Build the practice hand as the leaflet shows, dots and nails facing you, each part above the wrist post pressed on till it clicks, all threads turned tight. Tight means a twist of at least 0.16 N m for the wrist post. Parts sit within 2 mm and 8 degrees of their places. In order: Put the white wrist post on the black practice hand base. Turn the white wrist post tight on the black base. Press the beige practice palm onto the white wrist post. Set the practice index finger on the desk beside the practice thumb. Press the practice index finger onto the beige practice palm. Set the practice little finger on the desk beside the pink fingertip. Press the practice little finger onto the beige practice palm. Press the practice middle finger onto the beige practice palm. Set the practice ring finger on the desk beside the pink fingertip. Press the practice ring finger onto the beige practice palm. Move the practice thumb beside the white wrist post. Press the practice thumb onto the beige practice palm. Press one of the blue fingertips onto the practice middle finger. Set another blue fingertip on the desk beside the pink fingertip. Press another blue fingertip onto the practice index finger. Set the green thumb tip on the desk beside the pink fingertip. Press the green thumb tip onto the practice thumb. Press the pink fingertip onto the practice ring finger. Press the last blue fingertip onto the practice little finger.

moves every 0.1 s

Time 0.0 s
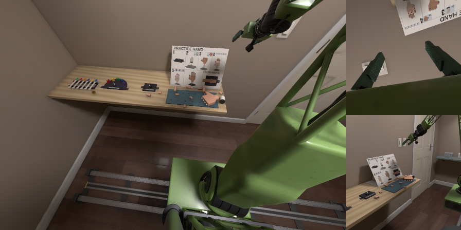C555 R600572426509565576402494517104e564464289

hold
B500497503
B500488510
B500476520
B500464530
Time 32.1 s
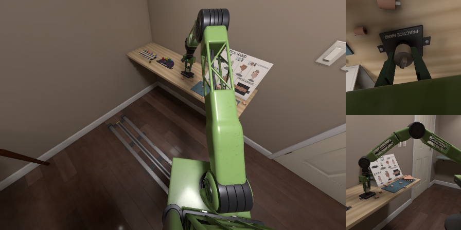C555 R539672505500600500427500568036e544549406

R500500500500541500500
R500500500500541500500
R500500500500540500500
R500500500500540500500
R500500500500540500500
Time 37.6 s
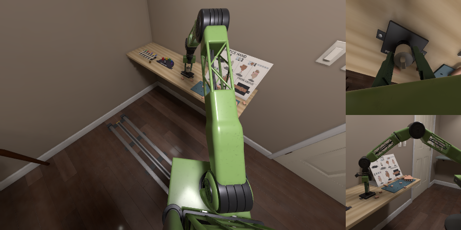C555 R539673505500600500600500503045e544549406

R500500500500460500500
R500500500500460500500
R500500500500460500500
R500500500500460500500
R500500500500460499500
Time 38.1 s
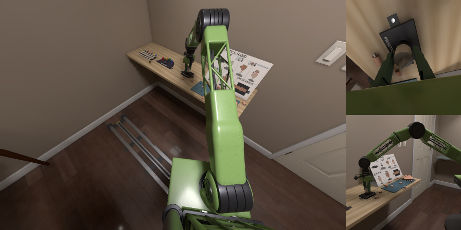C555 R539673504500600500575500566045e544549406

R500500500500461499500
R500500500500461500500
R500500500500460500500
R500500500500460500500
R500500500500460500500
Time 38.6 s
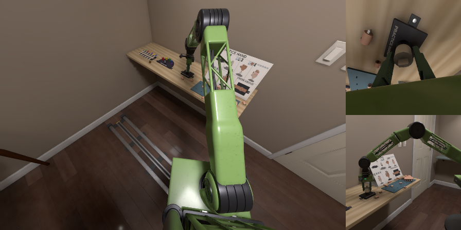C555 R539673504500600500502500600045e544549406

R500500500500460500500
R500500500500460500500
R500500500500460500500
R500500500500460500500
R500500500500460500500
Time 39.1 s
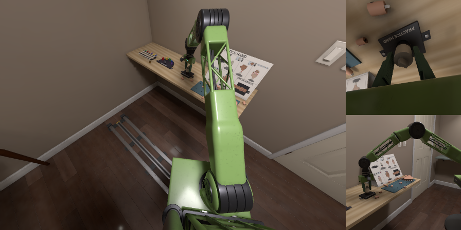C555 R539673504500600500432500574045e544549406

R500500500500460500500
R500500500500461500500
R500500500500467500487
R500500500500480500500
R500500500500492500500
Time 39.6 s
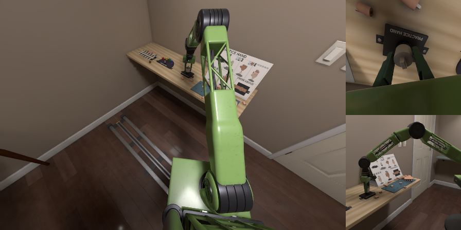C555 R539673504500600500402500521038e544550406

hold
hold
hold
hold
R500500500500517500500
R500500500500534500500
